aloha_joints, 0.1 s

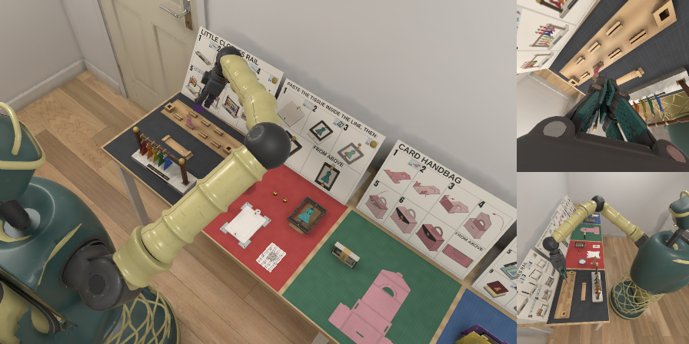R joints 123 26 54 88 -34 -65 105, 784 -8 188, -16 39 -91, -92 -40 0, 2. Torso joints 529. Base. Camera -83 -691 1310, 51 26 -82, 50 -86 4
[2.138, 0.453, 0.946, 1.535, -0.594, -1.127, 1.841, 0.02, 0.529, 0.000, 0.000, 0.000]

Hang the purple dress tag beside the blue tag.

[2.121, 0.486, 0.995, 1.594, -0.632, -1.232, 1.662, 0.00, 0.530, 0.000, 0.000, 0.000]
